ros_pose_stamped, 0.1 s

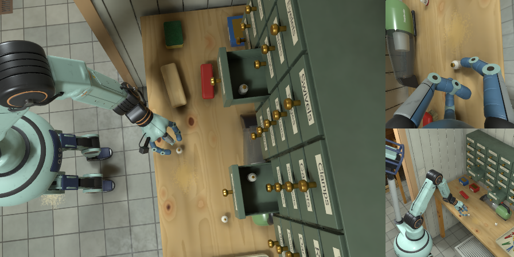R 503 -41 57, 51 -51 -69, -50 48 -72, 46, tips 0 29 102, 28 16 147, -28 16 147. Camera 544 -197 1128, 2 19 -98, 99 -12 0
pose: {position: {x: 0.5031, y: -0.0406, z: 0.0572}, orientation: {x: -0.355, y: 0.849, z: -0.363, w: 0.147}}
gripper: {position: 0.0463}
thumb: {thumb_x: 0.0000, thumb_y: 0.0288, thumb_z: 0.1024}
index: {index_x: 0.0280, index_y: 0.0162, index_z: 0.1468}
middle: {middle_x: -0.0280, middle_y: 0.0162, middle_z: 0.1468}

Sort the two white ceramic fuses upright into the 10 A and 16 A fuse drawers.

pose: {position: {x: 0.5092, y: -0.0483, z: 0.0452}, orientation: {x: -0.355, y: 0.849, z: -0.363, w: 0.148}}
gripper: {position: 0.0459}
thumb: {thumb_x: 0.0000, thumb_y: 0.0287, thumb_z: 0.1024}
index: {index_x: 0.0281, index_y: 0.0161, index_z: 0.1467}
middle: {middle_x: -0.0281, middle_y: 0.0161, middle_z: 0.1467}
